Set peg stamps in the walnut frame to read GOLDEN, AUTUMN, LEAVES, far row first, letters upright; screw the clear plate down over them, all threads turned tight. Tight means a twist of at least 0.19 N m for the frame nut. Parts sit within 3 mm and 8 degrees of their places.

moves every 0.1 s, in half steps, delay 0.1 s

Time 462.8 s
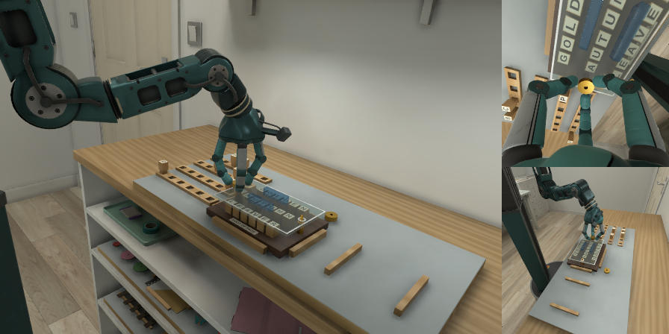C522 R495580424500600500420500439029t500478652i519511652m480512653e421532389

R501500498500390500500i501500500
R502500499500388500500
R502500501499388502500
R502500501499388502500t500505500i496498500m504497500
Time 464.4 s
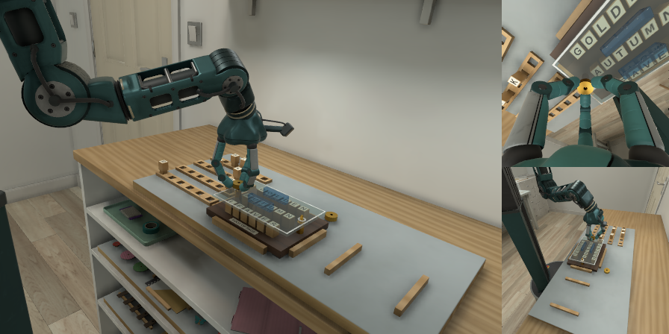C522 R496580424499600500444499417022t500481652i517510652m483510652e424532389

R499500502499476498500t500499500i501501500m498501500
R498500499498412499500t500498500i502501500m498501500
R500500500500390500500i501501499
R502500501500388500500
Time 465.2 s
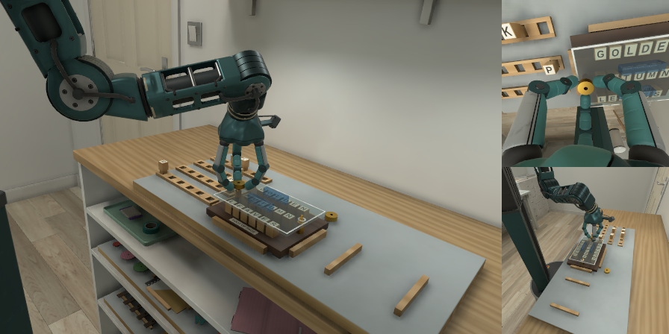C522 R495580424501600500525499403027t500479652i519511651m481511653e436528390

R500498500499456502500t500499500i496498500m501500499
R501500498499514502500t500502499i497498498m505497497
R501500498500568500500t500506497i493496496m510494495
R501500498498600499500t500507497
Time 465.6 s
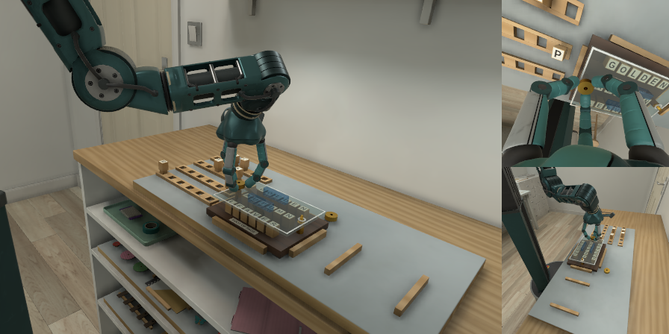C522 R496580424500600500556500417024t500480653i517510653m481511653e441525392

R500500500500610500500t500507497
R499500502501612498500t500508497i493496497m510494496
R498500499501612498500t500509497i492495497m511493495
R498500499501610498500t500504498i496498498m505497497
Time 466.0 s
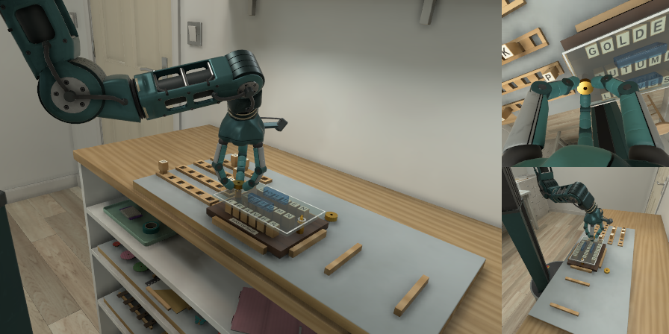C522 R496580424500600499481499402022t500481652i517510651m483510653e429530389

R500500500500610500500t500499500i500500499m499500500
R499498502501586498500i501501500m499501500
R499498502501544498500t500498500i501501500m498501500
Rt500497500i502501500m498501500
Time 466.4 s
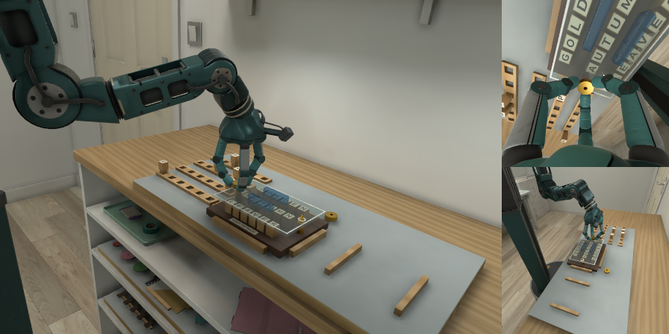C522 R496580424500600500419500441024t500480652i518510652m482510653e421532389

hold
hold
R498502499498454499500m499501500
R498502499498408501500
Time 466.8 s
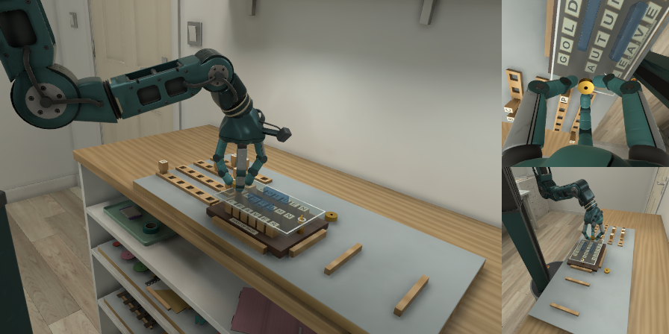C522 R496580424500600500416500445029t500477652i519511652m480511653e421532389

R500500500500390500500t500499500i501500501
R502498501502388501500
R502500501501388502500
R502500501499388502500t500503500i498499500m503498500
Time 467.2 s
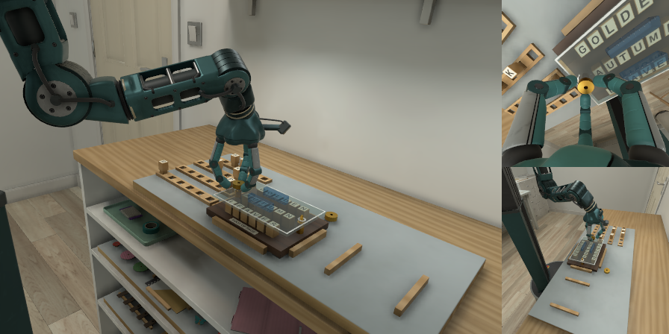C522 R495580424501600499474499403031t500476652i520512652m479512653e427531389

R502500501499388502500t500505500i495497500m505497500
R500498500499396502500
R500498500501434502500t500505500i495497500
R500498500501482502500t500502499i498499499m504498498
